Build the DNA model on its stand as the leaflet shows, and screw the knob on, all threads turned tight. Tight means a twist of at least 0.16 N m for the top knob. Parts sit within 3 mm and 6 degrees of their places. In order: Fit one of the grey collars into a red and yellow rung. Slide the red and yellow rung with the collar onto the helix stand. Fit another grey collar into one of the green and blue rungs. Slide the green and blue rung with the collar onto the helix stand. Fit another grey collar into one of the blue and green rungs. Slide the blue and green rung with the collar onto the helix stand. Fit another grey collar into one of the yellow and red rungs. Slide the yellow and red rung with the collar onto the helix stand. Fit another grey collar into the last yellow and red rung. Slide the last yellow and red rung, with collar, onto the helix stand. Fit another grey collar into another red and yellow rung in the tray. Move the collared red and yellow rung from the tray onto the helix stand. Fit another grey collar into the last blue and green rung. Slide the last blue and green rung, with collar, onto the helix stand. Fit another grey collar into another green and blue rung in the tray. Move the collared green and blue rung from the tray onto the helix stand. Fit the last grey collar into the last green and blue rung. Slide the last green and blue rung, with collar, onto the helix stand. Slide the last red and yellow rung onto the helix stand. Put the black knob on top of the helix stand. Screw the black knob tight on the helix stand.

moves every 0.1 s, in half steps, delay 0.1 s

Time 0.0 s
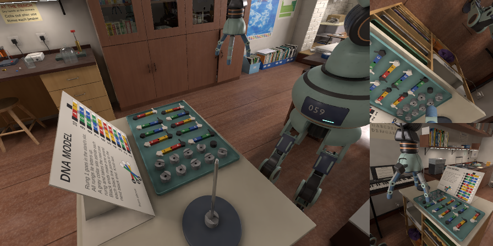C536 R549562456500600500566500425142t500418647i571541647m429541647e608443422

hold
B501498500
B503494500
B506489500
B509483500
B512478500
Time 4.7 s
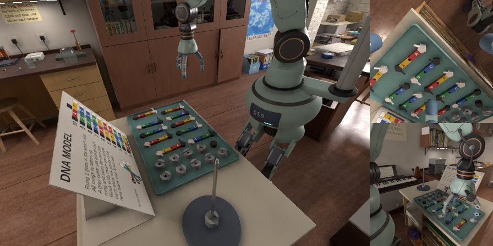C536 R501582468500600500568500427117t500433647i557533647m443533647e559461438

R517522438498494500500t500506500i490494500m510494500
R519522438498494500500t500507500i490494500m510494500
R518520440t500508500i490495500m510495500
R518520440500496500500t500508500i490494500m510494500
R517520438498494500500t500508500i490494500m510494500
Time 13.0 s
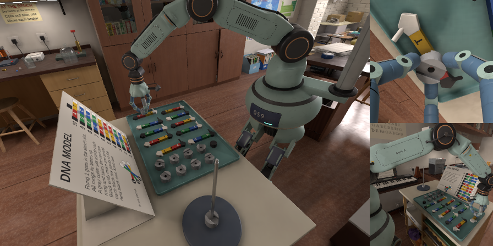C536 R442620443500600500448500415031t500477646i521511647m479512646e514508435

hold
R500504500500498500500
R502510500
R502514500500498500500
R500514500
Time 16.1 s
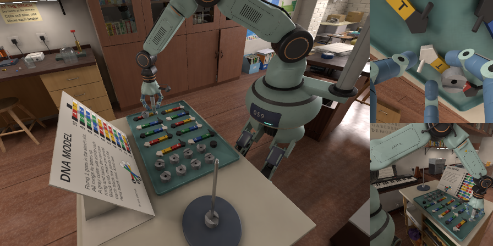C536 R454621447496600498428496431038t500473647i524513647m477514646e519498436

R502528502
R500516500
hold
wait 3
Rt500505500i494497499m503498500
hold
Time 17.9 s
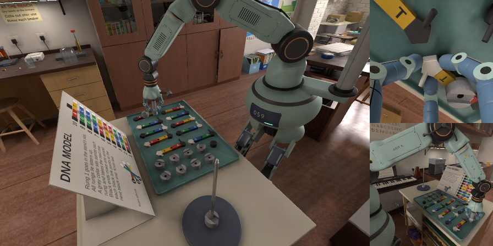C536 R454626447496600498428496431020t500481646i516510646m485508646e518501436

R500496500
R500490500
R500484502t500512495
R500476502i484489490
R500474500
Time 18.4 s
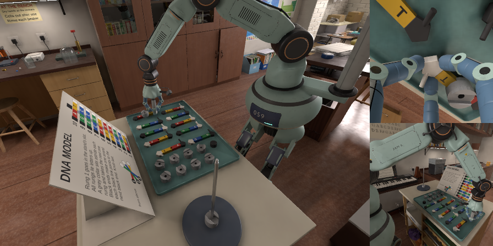C536 R454624447496600498428496431018t500483646i515510646m486508645e518500436

R500480500
R500486500m514495493
hold
hold
hold
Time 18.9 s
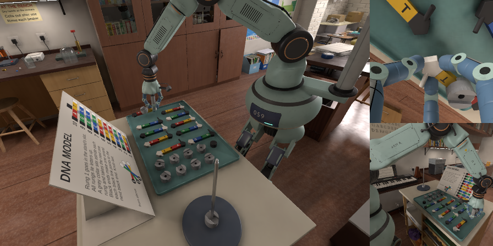C536 R454620447496600498428496431018t500483646i515510646m486508645e520497436

R504496490500498500500
R508490479500494500500
R515480462500488500500
R522472445500482500500i485488491m515495493
R529464424498476500500
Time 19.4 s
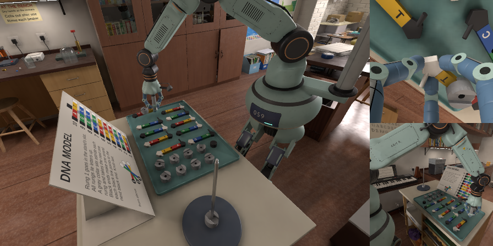C536 R456618443496600498431496427018t500483646i515510646m486508645e522495434

R534458410498472500500
R537452403500468500500
R537452401500468498500
R538450397498468498500
R538452399498468498500i483489489m513495493
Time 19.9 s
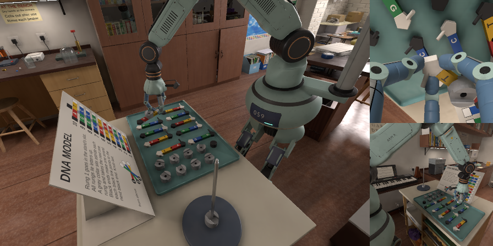C536 R465606418497600497453496412018t500483646i516509647m487509645e532483422

R537452401498468500500
R540450399498468500500
R538450399498468498500
R538452399498468498500
R536450399498468498500
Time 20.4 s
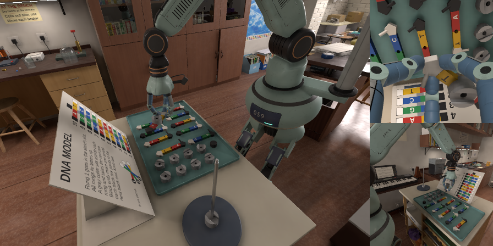C536 R476592390499600496482495402018t500483646i516509646m487509645e543475412

R538450399498468498500
R537452401498468498500
R537452401498468500500
R535450401498468500500
R538450399498468498500
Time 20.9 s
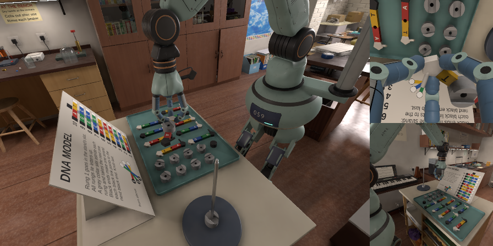C536 R485580365501600495510495401018t500483646i516509646m487509645e552472404

R537452401498468498500
R538450397498468498500
R538450399498468498500t501511495i482489490m512495494
R538452399498468498500
R535454403498468500500
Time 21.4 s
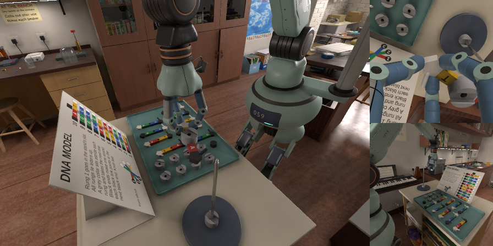C536 R497565334504600496543495410018t500483646i516509646m487509645e555474394

R534456406498470500500
R530462422498476498500
R523468435498480498500
R516478456498486500500
R511488473500492500500t501511495
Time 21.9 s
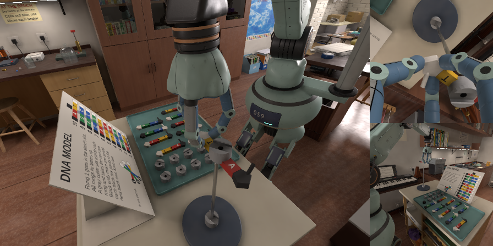C536 R506553311506600497564494423018t500483646i516509646m487509646e556483382

R504494489500496500500t501511495m511495495
R501498496t501511495
Rt501511495
Rt501511495i482489489m512495494
Rt501511495
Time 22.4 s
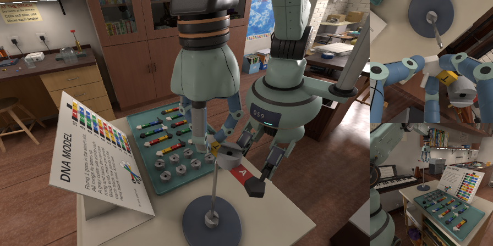C536 R507552307505600497567494426018t500483646i516509646m486509646e556485380

R499502506t501511495
R498506514t501511495
R496510524498502500500t501511495
R494514534498504500500t501511495m512496494
R494514537500504500500t501511495
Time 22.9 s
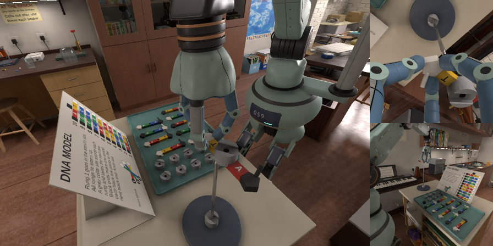C536 R507553311506600496566493426018t500483646i516509646m486509646e556483382

R494516535500504500500t501511495
R496518526t501511495
R497520518t501511495
R499516508t501511495
R500510502t501511495i482488489
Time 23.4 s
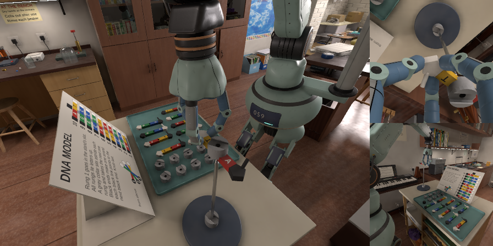C536 R505558318506600496565493424018t500483646i516509646m486509646e557478387

R500504500500502502500t501511495
Rt501511495
R500500500500500500500t501511495
Rt501511495
Rt501511495
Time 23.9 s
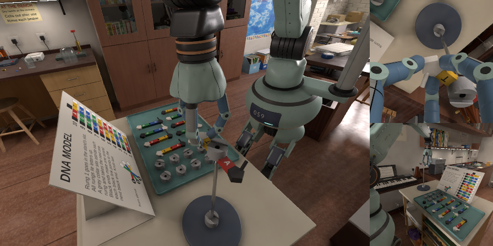C536 R505559319505600496564493424018t500483646i516509646m486509646e557478387

R500500498500494500500t501511495
R497500495500488500500t501511495
R493502495500482500500t501511495
R493504495500478500500t501511495
R491504492500476500500t501511495
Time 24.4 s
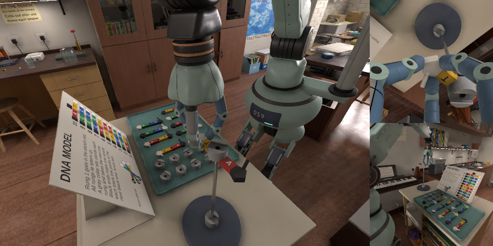C536 R505560318505600496570494429018t500483646i516509646m486509646e556479386

R491504492500476500500t501511495m512497494
R491504492500476500500t501511495
R493506493500476500500t501511495
R495508495500484500500t501511495
R498508498500492500500t501510495
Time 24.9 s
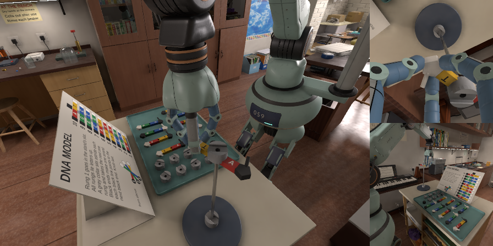C536 R502561316506600498586494449018t500483646i516509646m486509646e554483383

R498508500t501510495
R500508500t501510495
Rt501510495
Rt501510495
Rt501510495
Rt501510495
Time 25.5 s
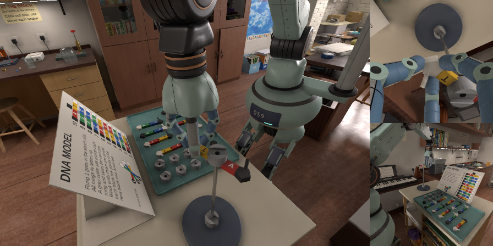C536 R502563316506600498587494450018t500483646i516509646m486509646e553484383

Rt501510495
R498504500t501510496
R496508499t501510496
R500508502t501510496
R504504503t501510495
R500502500t501511495i482488489m512497495
